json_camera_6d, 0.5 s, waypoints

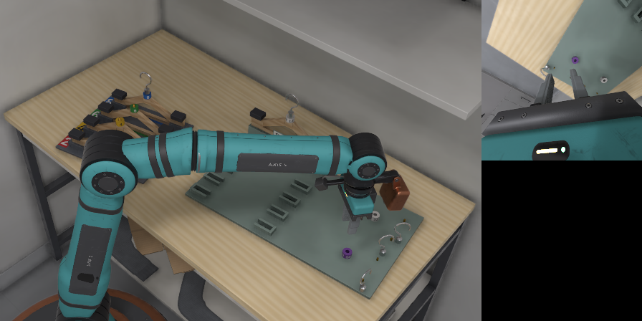R 264 151 1543, -3 72 70, -19 -69 70, 32. Camera 1376, 3 -72 -69
{"arm": {"position": [0.264, 0.151, 1.543], "rotation": [-0.981, 0.114, -0.160, -0.194, -0.688, 0.699], "gripper": 0.032}}

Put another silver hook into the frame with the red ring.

{"arm": {"position": [0.315, 0.245, 1.551], "rotation": [-0.938, 0.221, -0.268, -0.346, -0.658, 0.668], "gripper": 0.032}}
